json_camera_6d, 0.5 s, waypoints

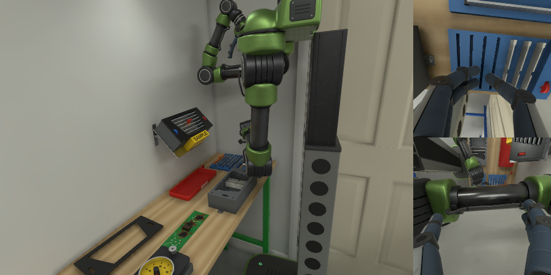R 190 -428 1146, 8 95 31, -92 -5 40, 126, tips 0 -75 146, 12 74 147, -12 74 147. L 274 137 1321, 7 95 30, 50 -29 81, 8, tips 0 14 145, 12 -12 146, -12 -11 146. Base. Camera 1471, -7 -95 -31
{"right": {"position": [0.190, -0.428, 1.146], "rotation": [-0.396, 0.310, -0.865, -0.915, -0.055, 0.399], "gripper": 0.126, "thumb": [0.000, -0.075, 0.146], "index": [0.012, 0.074, 0.147], "middle": [-0.012, 0.074, 0.147]}, "left": {"position": [0.274, 0.137, 1.321], "rotation": [-0.862, -0.089, 0.499, 0.502, -0.294, 0.814], "gripper": 0.008, "thumb": [0.000, 0.014, 0.145], "index": [0.012, -0.012, 0.146], "middle": [-0.012, -0.011, 0.146]}, "base": [0.000, 0.000, 0.000]}

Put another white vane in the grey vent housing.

{"right": {"position": [0.190, -0.429, 1.146], "rotation": [-0.396, 0.310, -0.864, -0.915, -0.055, 0.400], "gripper": 0.126, "thumb": [0.000, -0.075, 0.146], "index": [0.012, 0.074, 0.147], "middle": [-0.012, 0.074, 0.147]}, "left": {"position": [0.301, 0.137, 1.367], "rotation": [-0.862, -0.092, 0.498, 0.501, -0.301, 0.811], "gripper": 0.008, "thumb": [0.000, 0.014, 0.145], "index": [0.012, -0.011, 0.146], "middle": [-0.012, -0.010, 0.146]}, "base": [0.000, 0.000, 0.000]}
